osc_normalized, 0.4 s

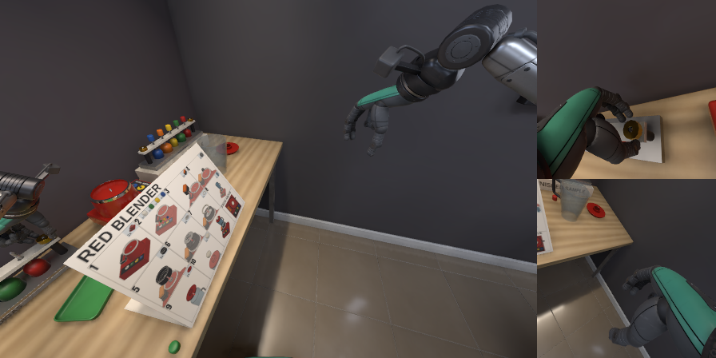R 497 -218 367, -1 1 -100, 97 26 -1, 63, tips 15 7 125, 24 85 125, 6 85 125, -10 40 66, -22 39 59. L 406 653 115, 2 -1 -100, 15 -99 1, 36, tips 15 -21 124, 24 -72 125, 6 -72 125, -10 -41 66, -22 -39 59. Base. Head 0 36. Camera 111 0 567, 78 0 -63, 0 -100 0

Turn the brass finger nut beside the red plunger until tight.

[0.000, 0.000, 0.000, 0.000, 0.000, 0.000, -0.31, 0.000, 0.000, 0.000, 0.000, 0.000, 0.000, 0.000, 0.000, 0.000, 0.000, 0.000, 0.000, 0.000, 0.000, 0.000, 0.006, 0.001, -0.017, -0.004, -0.005, 0.667, 0.26, 0.000, 0.000, 0.000, 0.000, 0.000, 0.000, 0.000, 0.000, 0.000, 0.000, 0.000, 0.000, 0.000, 0.000, 0.000, 0.000, 0.000, 0.000, 0.000, 0.000]
